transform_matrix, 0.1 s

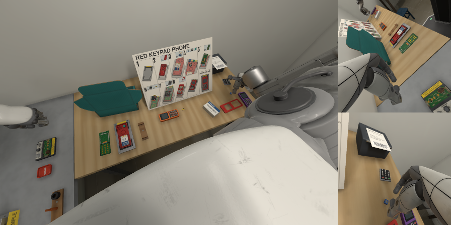R 364 -619 846, 0 0 -100, 59 -80 0, 6, tips 17 35 122, 18 67 124, 7 47 81, -11 44 71. L 562 337 958, 29 19 -94, 16 96 24, 2, tips 17 -37 122, 19 -64 124, 7 -47 81, -11 -43 71. Base. Head -29 60. Camera 112 -33 1442, 43 -24 -87, -48 -87 0
right matrix: 0.804 0.594 0.002 0.364 0.594 -0.804 -0.004 -0.619 -0.001 0.004 -1.000 0.846; gripper: 0.006; thumb: 0.017 0.035 0.122; index: 0.018 0.067 0.124; middle: 0.007 0.047 0.081; ring: -0.011 0.044 0.071
left matrix: -0.946 0.156 0.286 0.562 0.214 0.959 0.186 0.337 -0.245 0.237 -0.940 0.958; gripper: 0.002; thumb: 0.017 -0.037 0.122; index: 0.019 -0.064 0.124; middle: 0.007 -0.047 0.081; ring: -0.011 -0.043 0.071
base: 0.000 0.000 0.000
head: -0.506 1.049

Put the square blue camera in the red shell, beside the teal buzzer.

right matrix: 0.799 0.601 0.001 0.364 0.601 -0.799 -0.004 -0.619 -0.001 0.003 -1.000 0.838
left matrix: -0.946 0.156 0.285 0.562 0.214 0.959 0.186 0.337 -0.245 0.237 -0.940 0.958; thumb: 0.018 -0.038 0.122
